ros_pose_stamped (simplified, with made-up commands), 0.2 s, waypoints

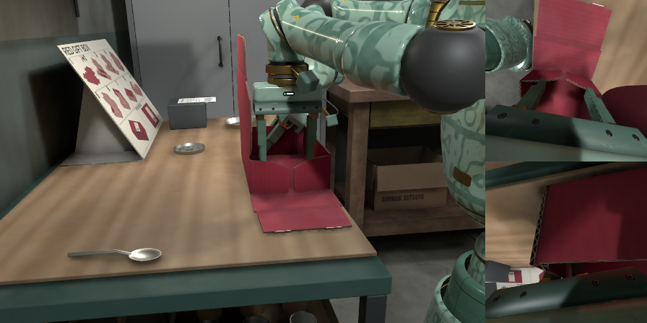R 530 -153 903, 61 -12 -78, -2 99 -16, 15. L 515 58 946, 1 1 -100, 100 -2 1, 71. Base. Camera 627 739 1163, -5 -95 -32, -100 7 -4
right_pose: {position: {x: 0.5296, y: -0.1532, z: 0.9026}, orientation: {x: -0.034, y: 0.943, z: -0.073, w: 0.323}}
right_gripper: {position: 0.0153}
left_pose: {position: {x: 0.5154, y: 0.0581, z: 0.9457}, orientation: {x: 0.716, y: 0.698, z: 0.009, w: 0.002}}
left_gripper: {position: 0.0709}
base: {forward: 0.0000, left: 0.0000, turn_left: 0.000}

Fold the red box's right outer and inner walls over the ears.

right_pose: {position: {x: 0.5315, y: -0.1513, z: 0.8992}, orientation: {x: -0.034, y: 0.943, z: -0.084, w: 0.320}}
right_gripper: {position: 0.0085}
left_pose: {position: {x: 0.5153, y: 0.0585, z: 0.9313}, orientation: {x: 0.715, y: 0.699, z: 0.000, w: -0.003}}
left_gripper: {position: 0.0721}
